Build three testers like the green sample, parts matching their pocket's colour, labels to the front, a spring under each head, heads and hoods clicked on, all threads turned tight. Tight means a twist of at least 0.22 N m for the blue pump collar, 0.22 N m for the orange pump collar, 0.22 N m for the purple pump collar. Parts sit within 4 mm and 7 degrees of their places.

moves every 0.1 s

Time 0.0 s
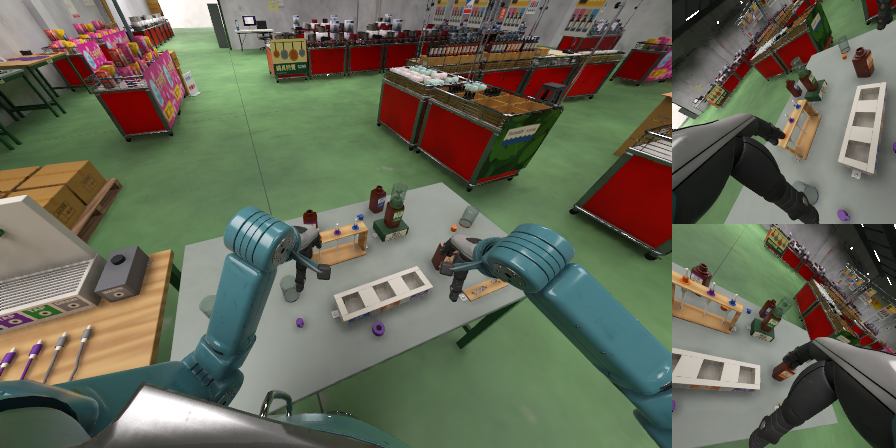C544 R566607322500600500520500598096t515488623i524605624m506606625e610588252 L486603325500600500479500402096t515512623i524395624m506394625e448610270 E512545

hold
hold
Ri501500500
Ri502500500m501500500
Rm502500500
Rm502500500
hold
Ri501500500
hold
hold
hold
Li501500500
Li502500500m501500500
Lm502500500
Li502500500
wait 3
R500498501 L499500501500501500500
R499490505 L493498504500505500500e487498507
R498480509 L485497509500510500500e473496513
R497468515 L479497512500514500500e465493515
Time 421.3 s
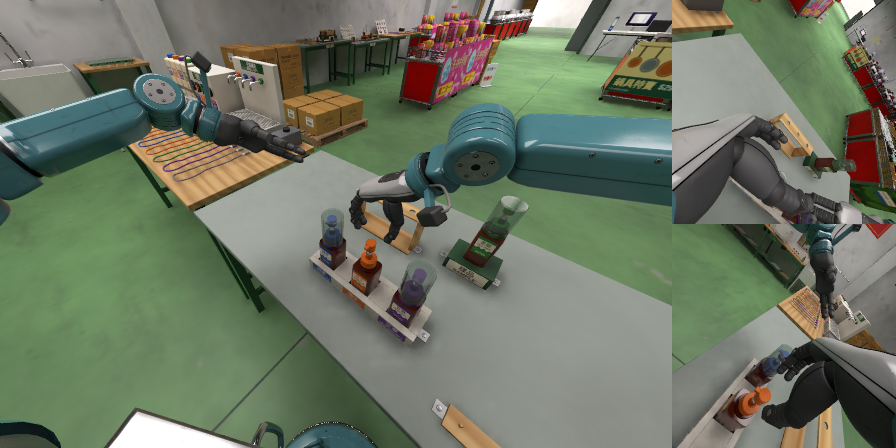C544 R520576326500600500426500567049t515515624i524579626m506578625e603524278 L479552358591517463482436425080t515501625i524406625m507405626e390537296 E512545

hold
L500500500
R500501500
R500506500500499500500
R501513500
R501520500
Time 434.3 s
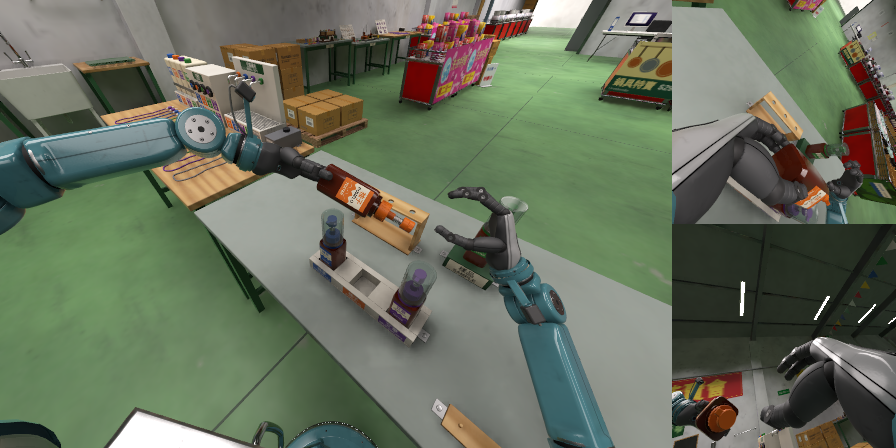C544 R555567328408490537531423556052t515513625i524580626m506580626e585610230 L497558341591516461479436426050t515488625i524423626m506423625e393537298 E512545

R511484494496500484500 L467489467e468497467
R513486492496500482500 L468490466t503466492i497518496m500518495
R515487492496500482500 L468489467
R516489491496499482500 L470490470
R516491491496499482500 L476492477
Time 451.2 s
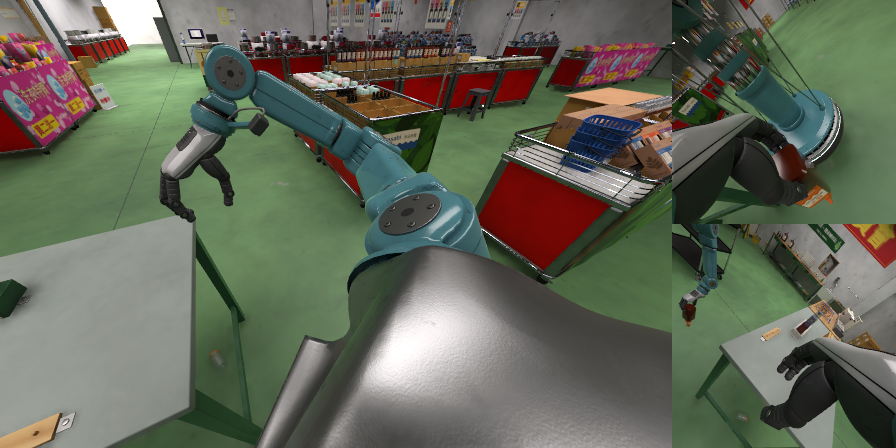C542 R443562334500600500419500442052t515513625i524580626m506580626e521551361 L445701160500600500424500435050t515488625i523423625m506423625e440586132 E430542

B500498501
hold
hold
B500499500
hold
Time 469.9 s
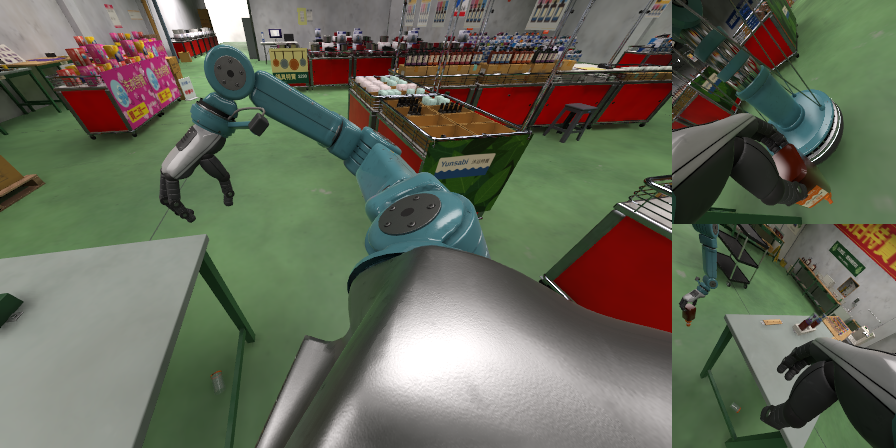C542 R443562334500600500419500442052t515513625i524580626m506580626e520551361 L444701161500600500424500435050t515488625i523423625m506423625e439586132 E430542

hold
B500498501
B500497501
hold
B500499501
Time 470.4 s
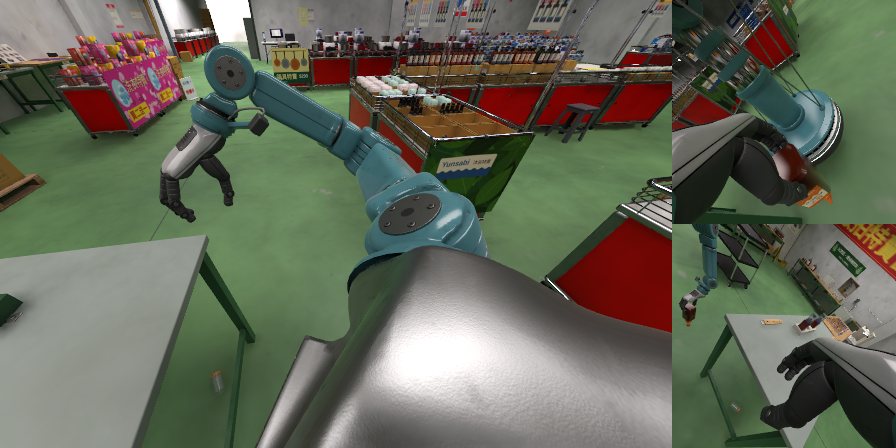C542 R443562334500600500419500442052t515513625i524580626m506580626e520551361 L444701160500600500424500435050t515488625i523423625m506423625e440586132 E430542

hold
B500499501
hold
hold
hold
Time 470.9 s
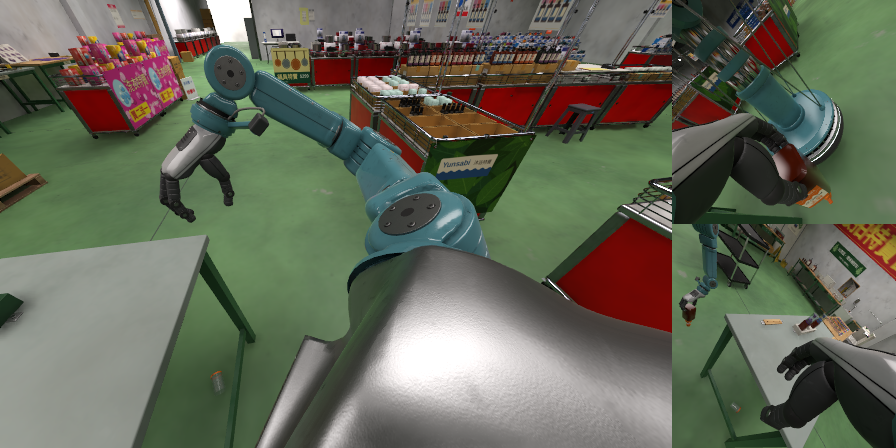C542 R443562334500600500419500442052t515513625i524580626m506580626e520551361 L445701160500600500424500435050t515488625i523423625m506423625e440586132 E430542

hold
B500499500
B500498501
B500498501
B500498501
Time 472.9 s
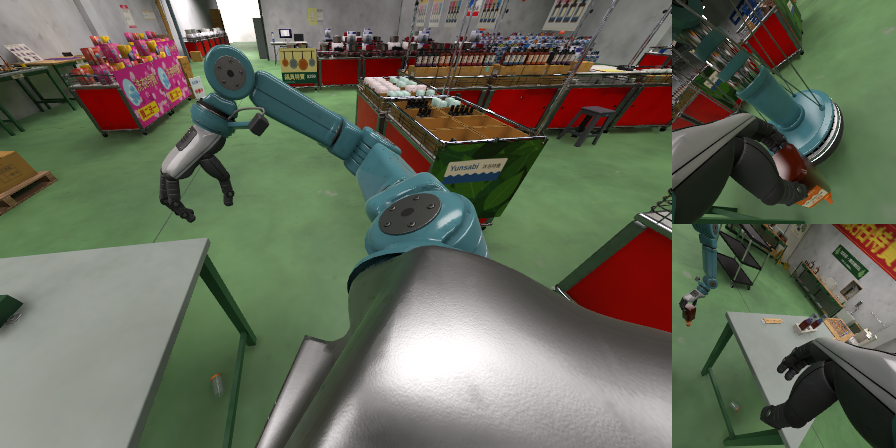C542 R443562334500600500419500442052t515513625i524580626m506580626e520551361 L445701161500600500424500435050t515488625i523423625m506423625e439586132 E430542

B501495502
B500494502
B500494503
B500495503
B501495503
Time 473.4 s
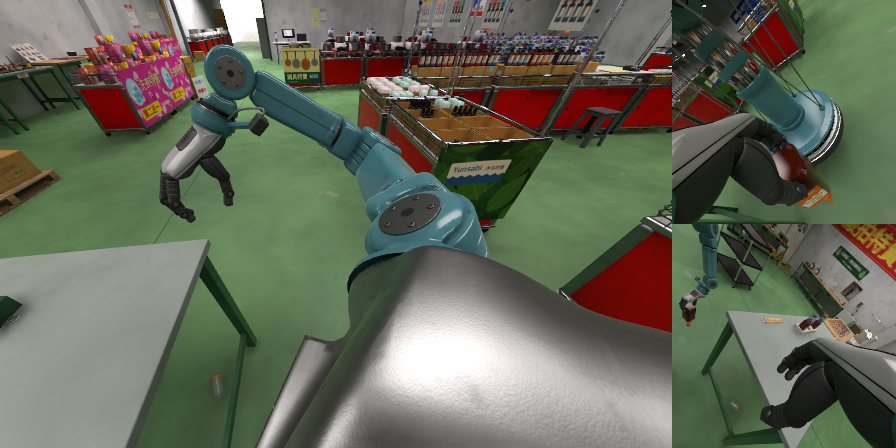C542 R443562334500600500419500442052t515513625i524580626m506580626e520551361 L445701160500600500424500435050t515488625i523423625m506423625e439586132 E430542

B501495503
B500495502
B500495502
B500496502
B500496503
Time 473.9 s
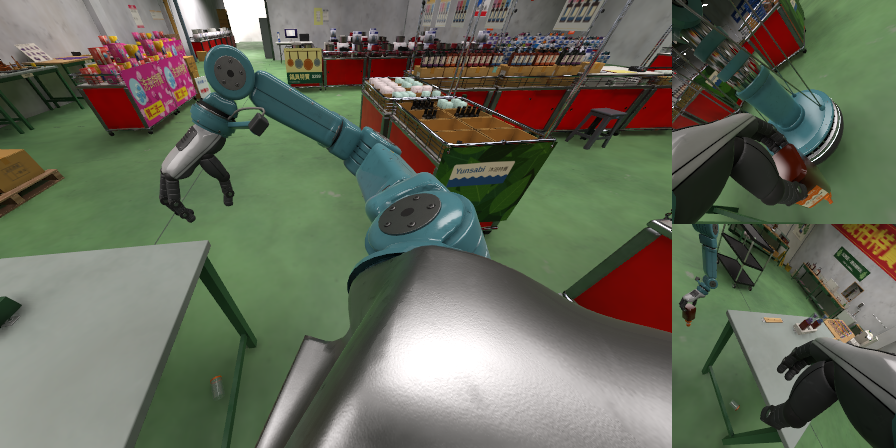C542 R443562334500600500419500442052t515513625i524580626m506580626e520551361 L445701160500600500424500435050t515488625i523423625m506423625e440586132 E430542

B501496502
B501496502
B500496502
B500496502
B500497502
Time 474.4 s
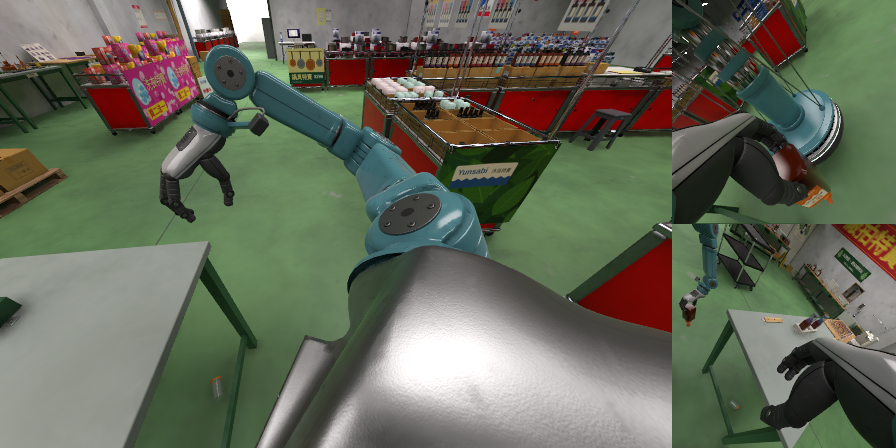C542 R443562334500600500419500442052t515513625i524580626m506580626e520551361 L444701161500600500424500435050t515488625i523423625m506423625e439586132 E430542

B500497502
B500497501
hold
B500498501
hold
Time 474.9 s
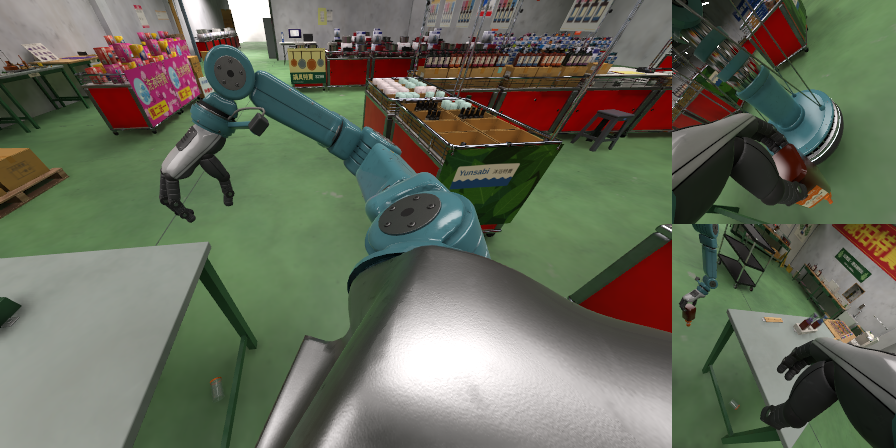C542 R443562334500600500419500442052t515513625i524580626m506580626e520551361 L445701161500600500424500435050t515488625i523423625m506423625e440586132 E430542

B501499501
hold
hold
hold
B499499500
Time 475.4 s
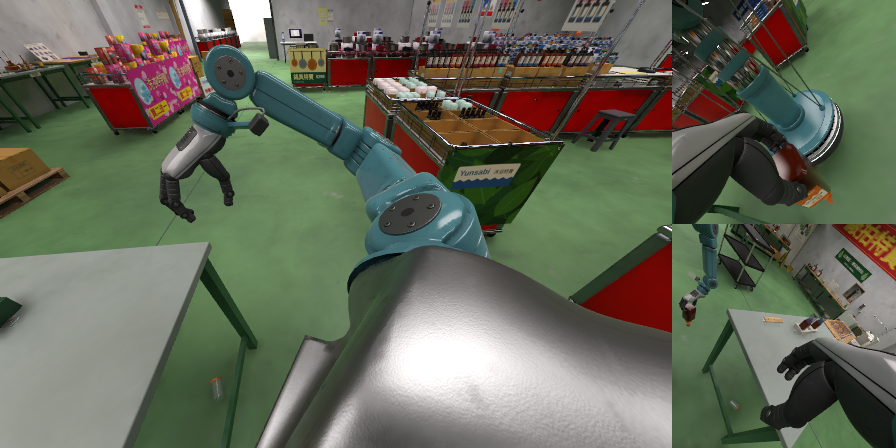C542 R443562334500600500419500442052t515513625i524580626m506580626e520551361 L445701161500600500424500435050t515488625i523423625m506423625e440586132 E430542

hold
hold
B501499501
hold
hold
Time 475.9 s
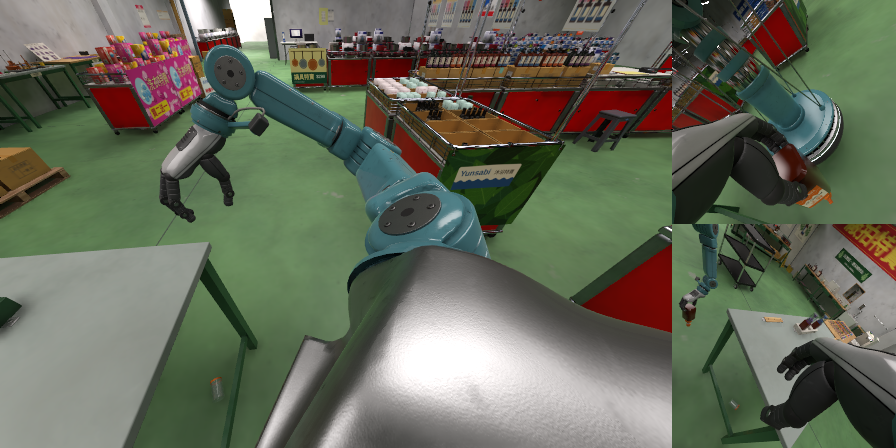C542 R443562334500600500419500442052t515513625i524580626m506580626e520551361 L445701160500600500424500435050t515488625i523423625m506423625e440586132 E430542

B500499500
B500498501
B500497502
B500497502
B500497501
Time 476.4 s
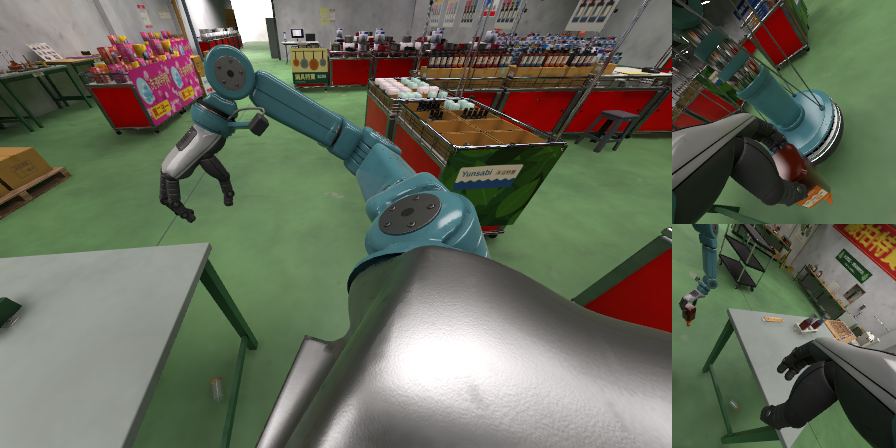C542 R443562334500600500419500442052t515513625i524580626m506580626e520551361 L445701160500600500424500435050t515488625i523423625m506423625e440586132 E430542

B500497501
B500496502
B500496502
B501496502
B501496502
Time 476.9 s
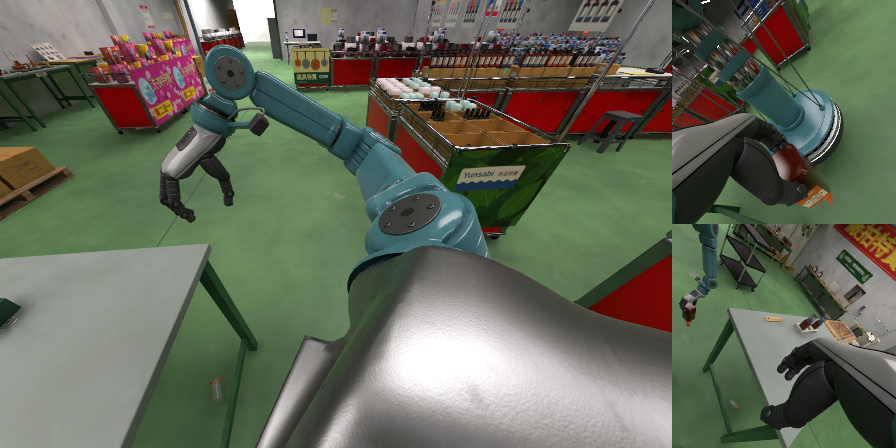C542 R443562334500600500419500442052t515513625i524580626m506580626e520551361 L444701161500600500424500435050t515488625i523423625m506423625e439586132 E430542

B500496502
B500495503
B500495503
B500495502
B501495502
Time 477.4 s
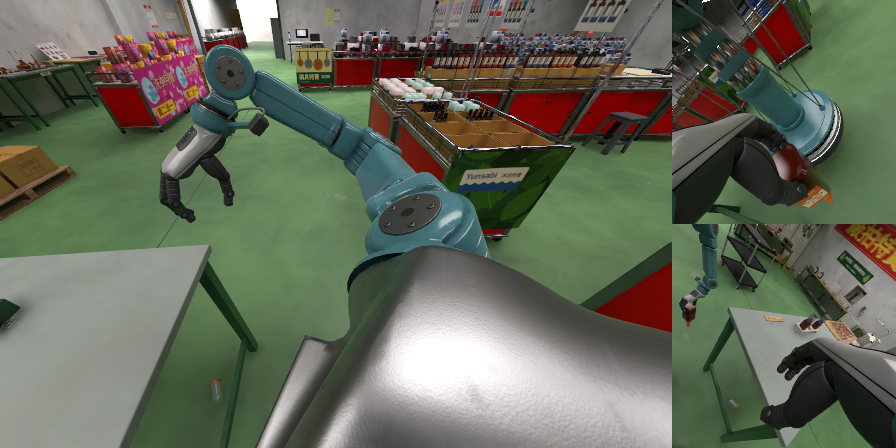C542 R443562334500600500419500442052t515513625i524580626m506580626e520551361 L445701161500600500424500435050t515488625i523423625m506423625e440586132 E430542

B501495503
B500495503
B500495503
B500495503
B501495503
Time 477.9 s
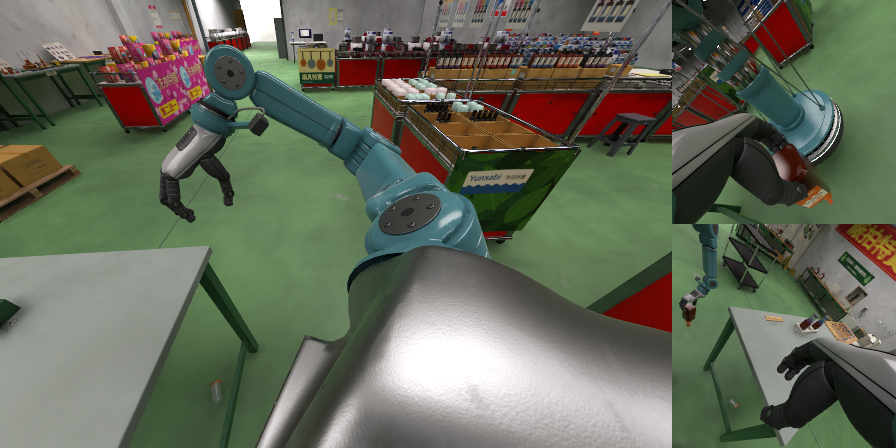C542 R443562334500600500419500442052t515513625i524580626m506580626e520551361 L445701161500600500424500435050t515488625i523423625m506423625e439586132 E430542

B501495502
B500494502
B500494503
B500495503
B501496503
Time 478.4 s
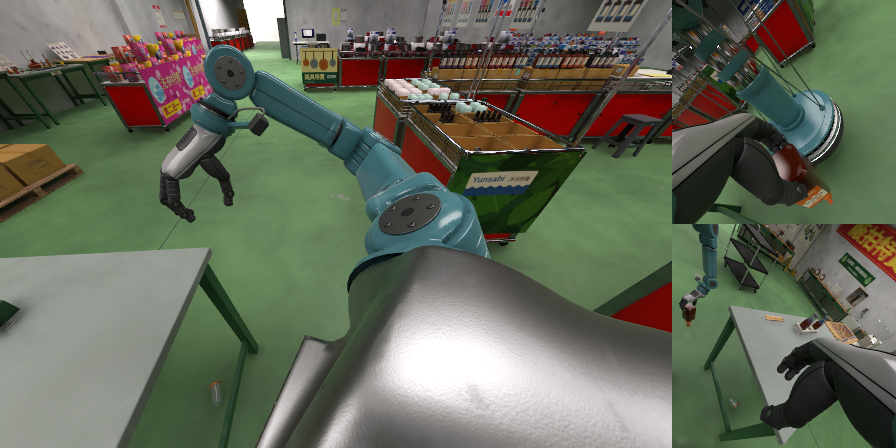C542 R443562334500600500419500442052t515513625i524580626m506580626e520551361 L445701160500600500424500435050t515488625i523423625m506423625e440586132 E430542

B501495502
B500495502
B500496502
B500496502
B500496502
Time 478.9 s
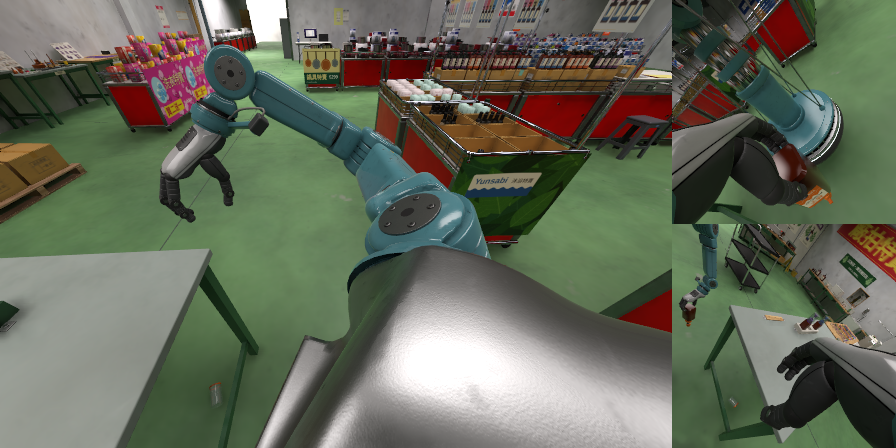C542 R443562334500600500419500442052t515513625i524580626m506580626e520551361 L445701161500600500424500435050t515488625i523423625m506423625e440586132 E430542

B500496502
B501496502
B501497502
B500497502
hold
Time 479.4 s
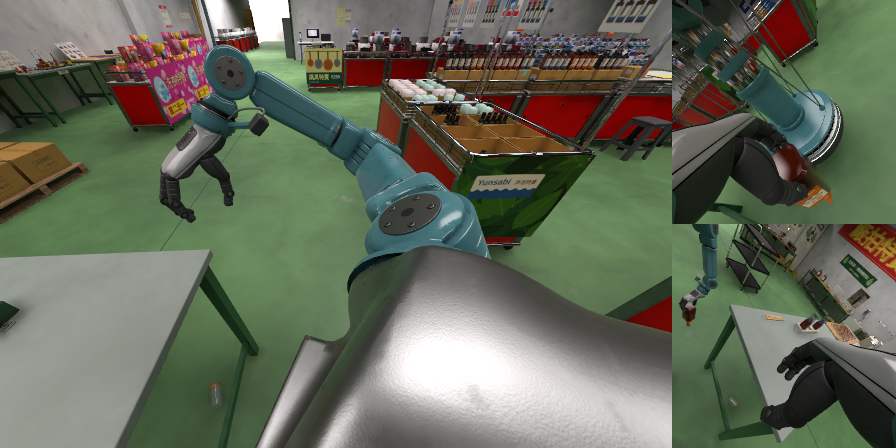C542 R443562334500600500419500442052t515513625i524580626m506580626e520551361 L445701161500600500424500435050t515488625i523423625m506423625e440586132 E430542

B500498501
B500498501
B500498501
hold
B500499501
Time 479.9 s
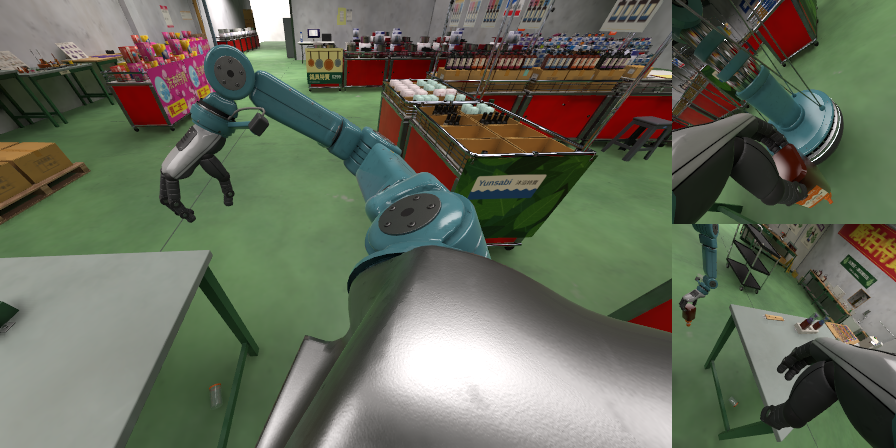C542 R443562334500600500419500442052t515513625i524580626m506580626e520551361 L444701161500600500424500435050t515488625i523423625m506423625e440586132 E430542

hold
hold
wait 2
B501499500
hold
hold
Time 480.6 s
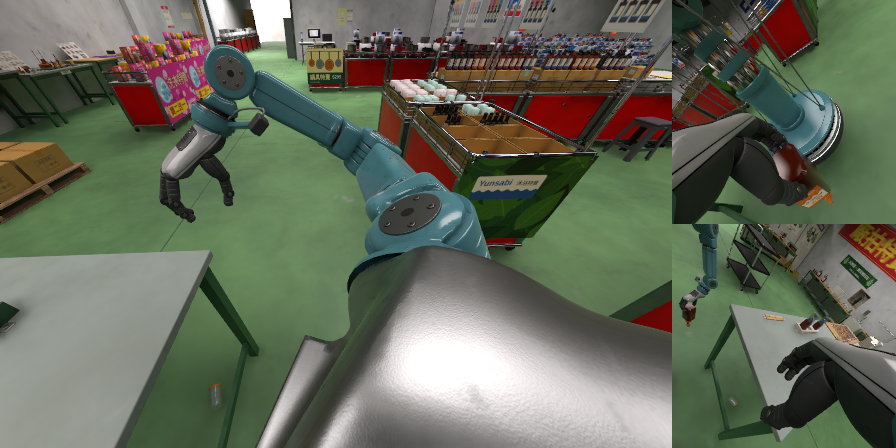C542 R443562334500600500419500442052t515513625i524580626m506580626e520551361 L445701160500600500424500435050t515488625i523423625m506423625e440586132 E430542

B500499501
hold
B500498501
B500497501
B500497501
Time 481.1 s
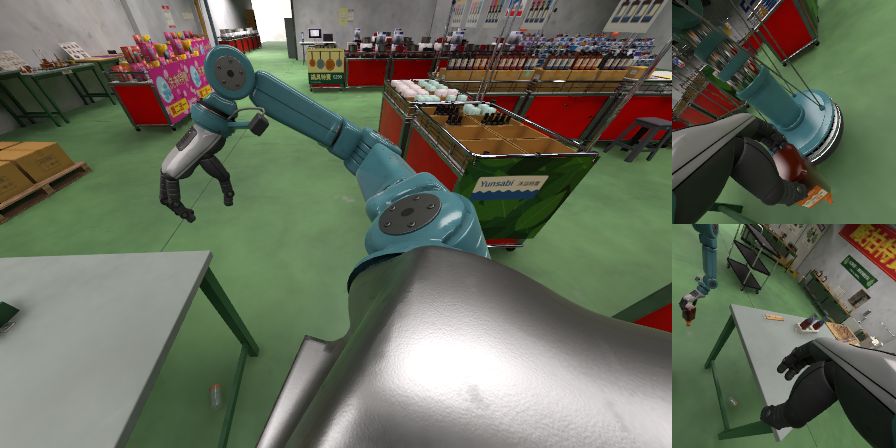C542 R443562334500600500419500442052t515513625i524580626m506580626e520551361 L445701161500600500424500435050t515488625i523423625m506423625e440586132 E430542

B500497502
B500497502
B500497502
B500496502
B500496502
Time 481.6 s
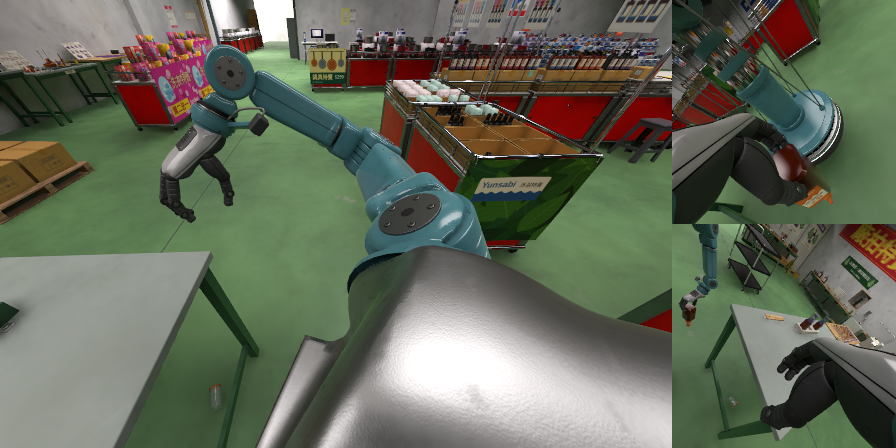C542 R443562334500600500419500442052t515513625i524580626m506580626e520551361 L445701161500600500424500435050t515488625i523423625m506423625e440586132 E430542

B501496502
B501496502
B500495502
B500495502
B500495503
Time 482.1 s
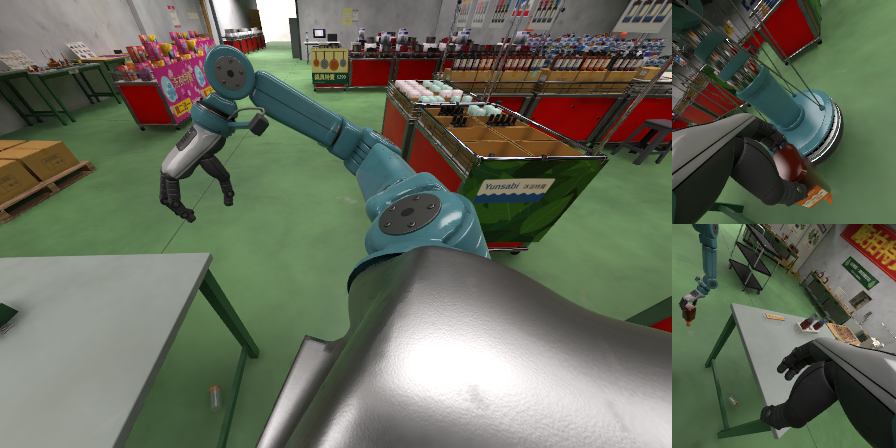C542 R443562334500600500419500442052t515513625i524580626m506580626e520551361 L444701161500600500424500435050t515488625i523423625m506423625e440586132 E430542

B501495503
B501495503
B500495503
B500495503
B500495502
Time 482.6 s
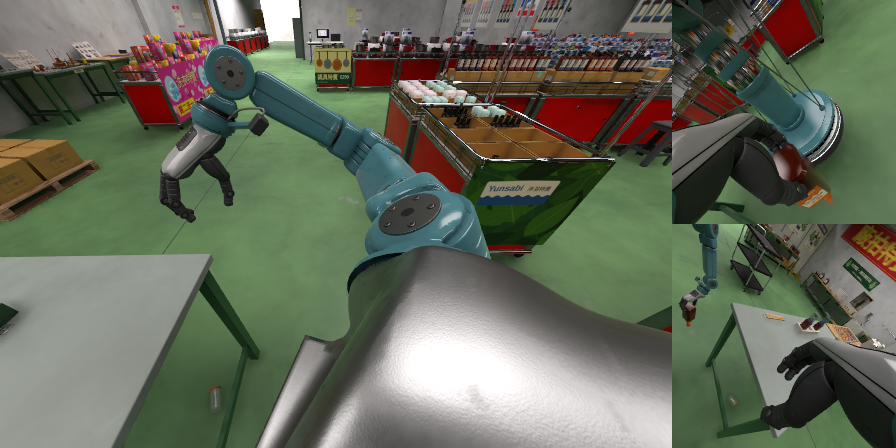C542 R443562334500600500419500442052t515513625i524580626m506580626e520551361 L444701161500600500424500435050t515488625i523423625m506423625e440586132 E430542

B501494502
B501494503
B500495503
Lt502466492m501516496 B500495503
B500495503
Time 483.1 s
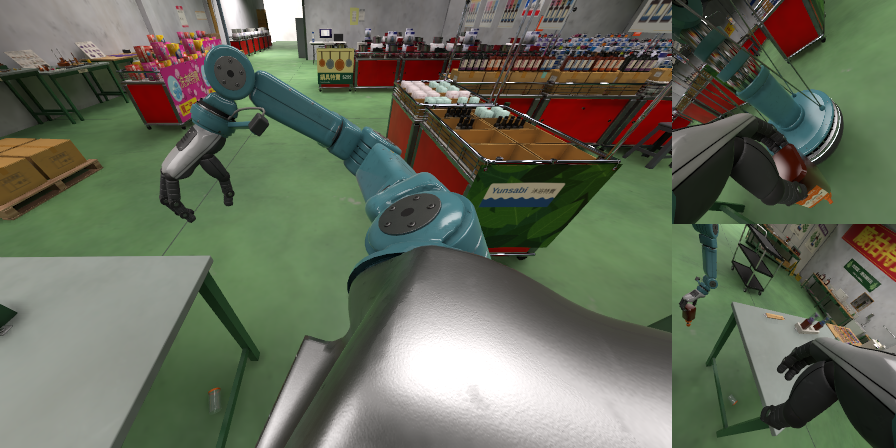C542 R443562334500600500419500442052t515513625i524580626m506580626e520551361 L444701161500600500424500435050t515488625i523423625m506423625e440586132 E430542

B500495502
B501495502
B501495502
B500496503
B500496502
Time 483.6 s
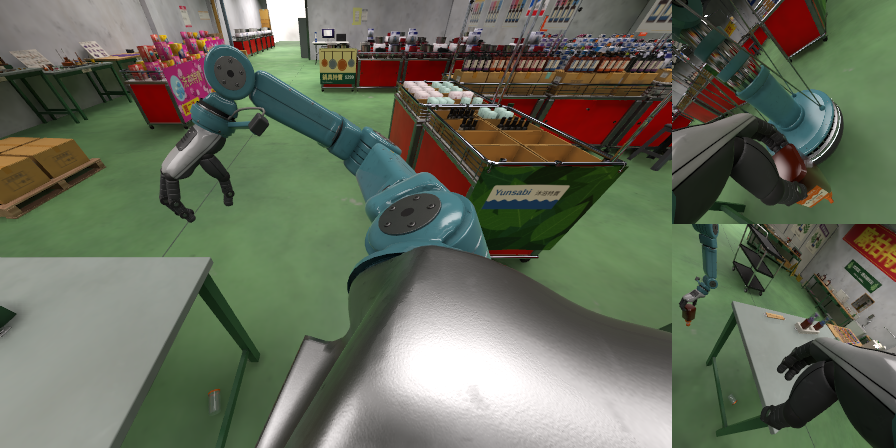C542 R443562334500600500419500442052t515513625i524580626m506580626e520551361 L445701160500600500424500435050t515488625i524423625m507423626e440586132 E430542

B500496502
B500496502
B501497502
B501497502
B500497502
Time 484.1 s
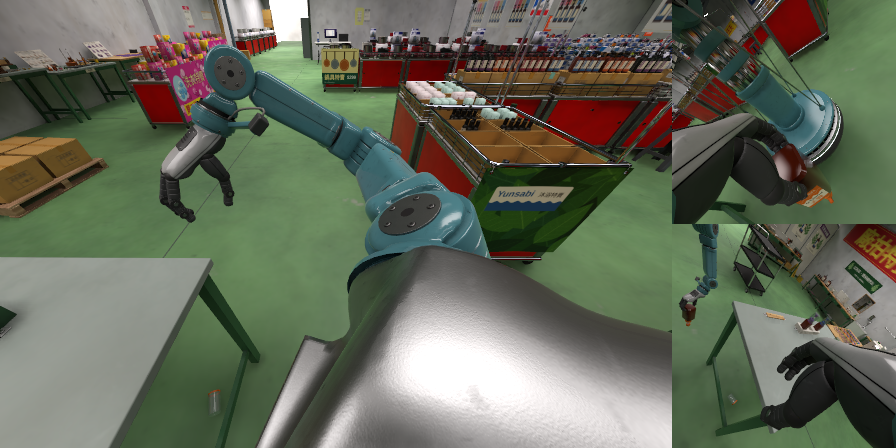C542 R443562334500600500419500442052t515513625i524580626m506580626e520551361 L445701161500600500424500435050t515488625i524423625m507423626e440586132 E430542

B500497501
hold
Lt504466491m499517495 B500498501
hold
B500499501
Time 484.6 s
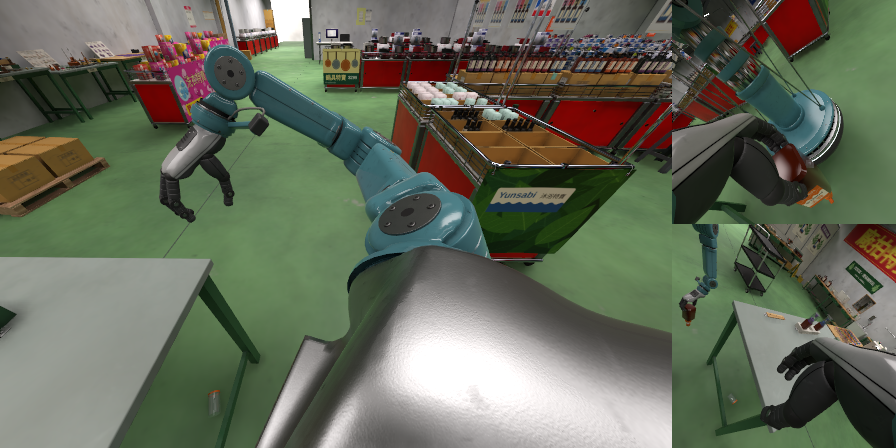C542 R443562334500600500419500442052t515513625i524580626m506580626e520551361 L445701161500600500424500435050t515488624i523423625m507423626e440586132 E430542

B500499501
hold
hold
hold
B500499500
B500498500
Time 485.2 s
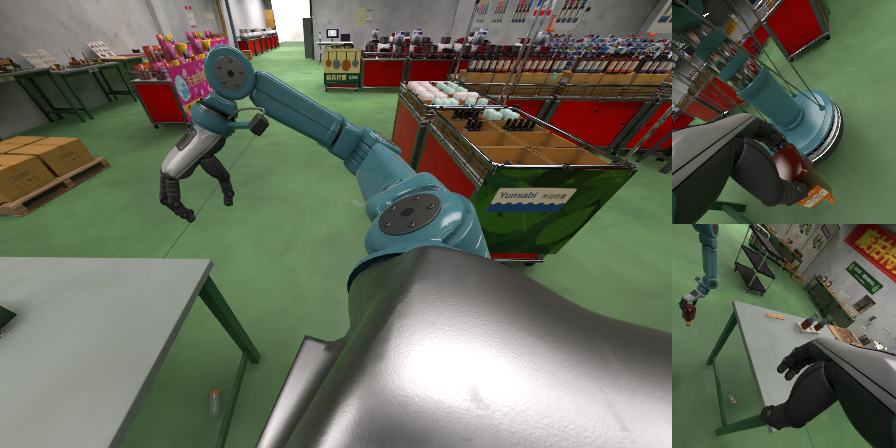C542 R443562334500600500419500442052t515513625i524580626m506580626e520551361 L445701161500600500424500435050t516488624i523423625m506423626e440586132 E430542

B500498501
B500498501
B501497502
B501496502
B500496502
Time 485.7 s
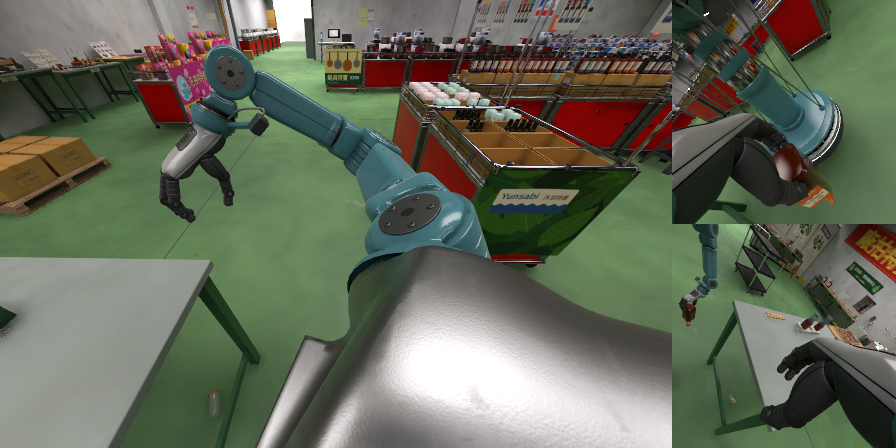C542 R443562334500600500419500442052t515513625i524580626m506580626e520551361 L445701161500600500424500435050t516488624i523423625m506423626e440586132 E430542

B500496502
B500495503
B500494503
B501494503
B501494503
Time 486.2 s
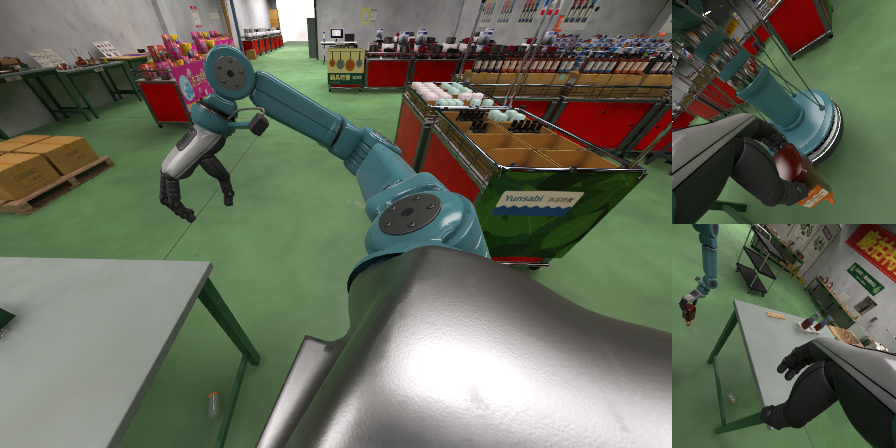C542 R443562334500600500419500442052t515513625i524580626m506580626e520551361 L444701160500600500424500435050t516488624i523423625m506423626e440586132 E430542

Lt502466492 B501493504
B500492504
B500492504
B501492504
B501491505
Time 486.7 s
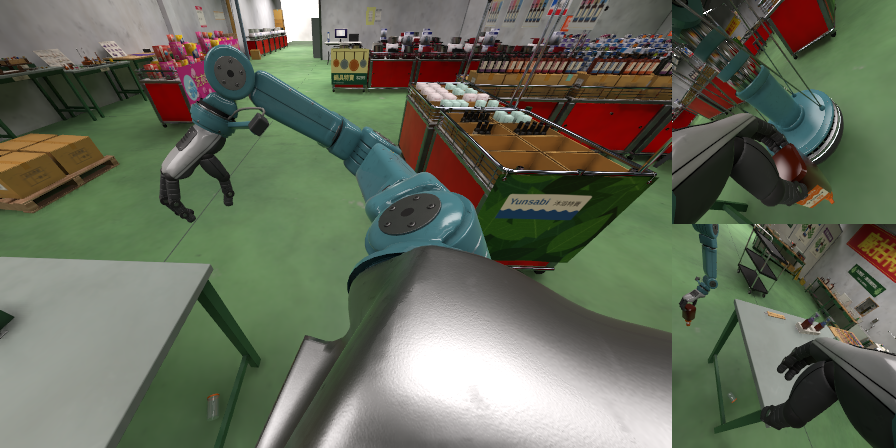C542 R443562334500600500419500442052t515513625i524580626m506580626e520551361 L444701161500600500424500435050t516488624i523423625m506423626e439586132 E430542

B501491505
B501490505
B501490505
B500489506
B500489506
